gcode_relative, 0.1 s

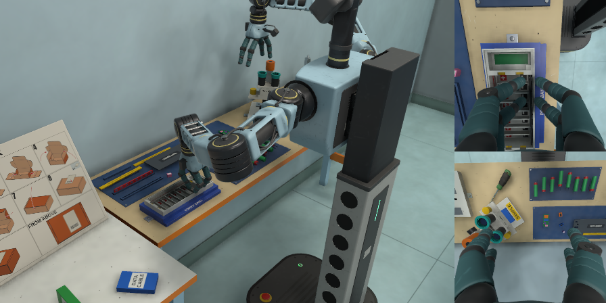R 456 -130 317, 0 0 -100, 0 100 0, 112, tips 19 -66 131, 19 66 131, -19 66 131, -19 -66 131. L 295 347 57, 0 -16 -99, -100 2 0, 14, tips 19 15 131, 19 -15 131, -19 -14 131, -19 15 131. Base. Camera -564 1216 901, 56 -66 -51, -75 -66 3

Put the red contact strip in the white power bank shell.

T2 G91 G1 X17.7 Y2.5 Z2.5 A0.5 B0.1 C0.0 S14.2
